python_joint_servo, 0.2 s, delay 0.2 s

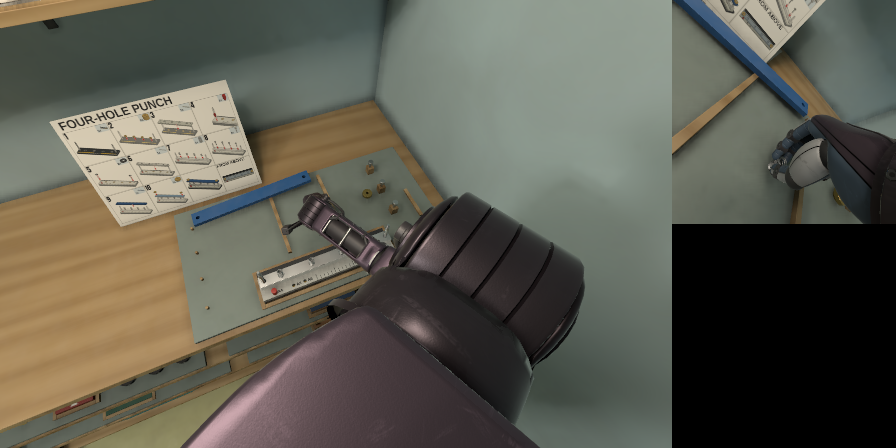R joints 0 18 -1 83 -10 -57 40, 427 -338 37, -7 -10 -99, 83 -55 -1, 5, tips 13 30 104, 20 46 105, 6 50 105, -8 34 52, -18 34 47. Torso joints 858. Base. Head -48 60. Camera 94 -52 761, 33 -37 -87, -75 -67 0
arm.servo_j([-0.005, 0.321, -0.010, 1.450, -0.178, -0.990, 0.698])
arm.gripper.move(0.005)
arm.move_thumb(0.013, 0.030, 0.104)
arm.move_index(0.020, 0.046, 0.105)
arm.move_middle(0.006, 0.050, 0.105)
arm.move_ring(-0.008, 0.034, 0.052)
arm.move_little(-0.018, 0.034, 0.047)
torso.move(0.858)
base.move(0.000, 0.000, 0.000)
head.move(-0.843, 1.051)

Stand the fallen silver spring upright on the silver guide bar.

arm.servo_j([-0.012, 0.325, -0.007, 1.477, -0.171, -1.010, 0.692])
arm.gripper.move(0.000)
arm.move_thumb(0.012, 0.032, 0.103)
arm.move_index(0.020, 0.047, 0.104)
arm.move_middle(0.005, 0.047, 0.104)
arm.move_ring(-0.008, 0.035, 0.049)
arm.move_little(-0.018, 0.034, 0.045)
head.move(-0.841, 1.050)
